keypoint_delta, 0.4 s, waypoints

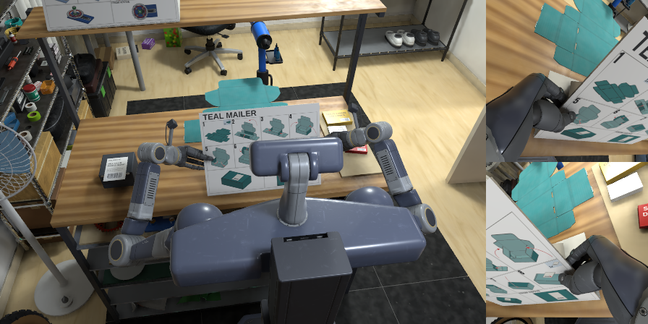R 238 931 999, -89 43 -14, 11 51 85, 0, tips 15 38 124, 21 51 125, 4 54 125, -13 55 122, -28 52 109. L -140 931 956, 90 43 6, 30 -51 -81, 0, tips 15 -38 124, 20 -51 125, 4 -53 125, -13 -55 122, -27 -52 109. Base. Camera 1926, -2 71 71, 100 2 0

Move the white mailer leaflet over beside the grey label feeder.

R500485503500501501500501501t502520491i499490496m500495497r501496498l501498500 L499486504500501499499501500t502478491i500510496m500505498r500504498l501502499 B500500500
